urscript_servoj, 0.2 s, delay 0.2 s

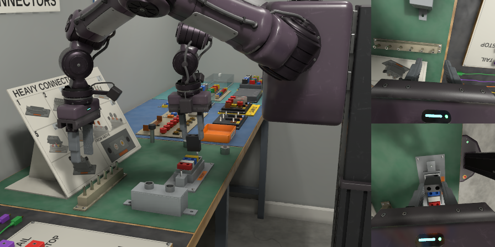R joints 117 15 -113 120 -67 20 -78, 337 -37 109, -7 -8 -99, -100 0 7, 36. L joints 123 39 -131 95 -69 23 -39, 520 252 132, 0 0 -100, 0 100 0, 47. Torso joints 739. Base. Camera 11 1108 464, 28 -92 -26, -96 -29 0
servoj([2.0411, 0.2559, -1.9676, 2.0940, -1.1747, 0.3459, -1.3543]) # right
rq_move(171) # right
servoj([2.1411, 0.6877, -2.2862, 1.6651, -1.2014, 0.3964, -0.6735]) # left
rq_move(145) # left
set_torso([0.739])
set_base([0.000, 0.000, 0.0000])

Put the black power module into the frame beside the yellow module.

servoj([2.0053, 0.2424, -1.9951, 2.0822, -1.1573, 0.3027, -1.3572]) # right
rq_move(255) # right
